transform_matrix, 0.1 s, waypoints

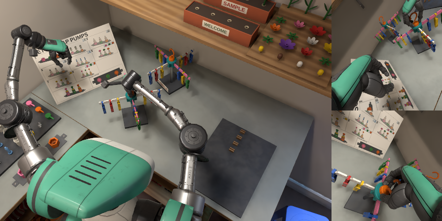R 584 186 204, 0 0 -100, 87 49 0, 20, tips 14 30 124, 22 64 125, 5 65 126, -13 59 122, -28 61 109. L 576 499 291, 0 0 -100, -71 71 -1, 9, tips 15 -30 124, 15 -65 126, 7 -43 74, -10 -41 66, -22 -39 60. Base. Camera -103 -246 1181, 54 20 -82, 35 -94 0
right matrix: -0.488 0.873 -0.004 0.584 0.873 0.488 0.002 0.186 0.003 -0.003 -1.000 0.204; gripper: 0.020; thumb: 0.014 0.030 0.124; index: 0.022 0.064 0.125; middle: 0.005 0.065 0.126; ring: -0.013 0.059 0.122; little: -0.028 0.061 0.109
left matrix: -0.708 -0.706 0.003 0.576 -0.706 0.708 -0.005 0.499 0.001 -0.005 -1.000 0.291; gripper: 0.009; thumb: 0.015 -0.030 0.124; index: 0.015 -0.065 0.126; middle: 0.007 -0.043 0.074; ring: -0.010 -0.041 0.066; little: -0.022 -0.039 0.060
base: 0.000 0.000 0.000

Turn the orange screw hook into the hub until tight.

right matrix: -0.465 0.886 0.005 0.585 0.886 0.465 0.001 0.185 -0.001 0.005 -1.000 0.204; gripper: 0.004; thumb: 0.014 0.061 0.111; index: 0.020 0.044 0.117; middle: 0.005 0.051 0.120; ring: -0.013 0.058 0.122
left matrix: -0.719 -0.695 0.002 0.576 -0.695 0.719 -0.004 0.498 0.002 -0.004 -1.000 0.292; thumb: 0.016 -0.030 0.124; index: 0.015 -0.064 0.126; middle: 0.006 -0.043 0.074; ring: -0.010 -0.041 0.065; little: -0.021 -0.039 0.059
